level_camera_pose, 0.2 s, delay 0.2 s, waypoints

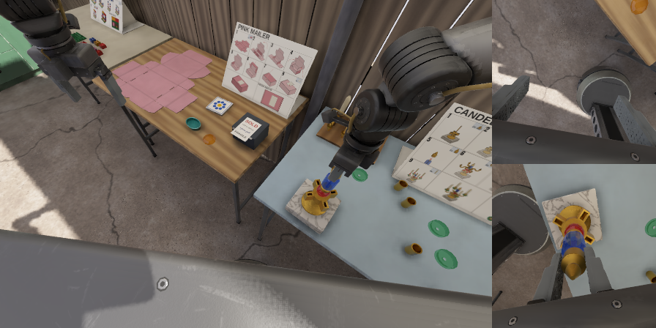R 235 442 261, 0 100 0, 64 0 76, 27. L -366 321 402, 0 100 0, 99 0 -12, 110. Base. Camera 686, 0 84 54, 100 0 0
R559611315500600500564500576027 L408580351500600500599500488110 B500500500

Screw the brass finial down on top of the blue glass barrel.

R559611315500600499599500487000 L409580351 B500500501
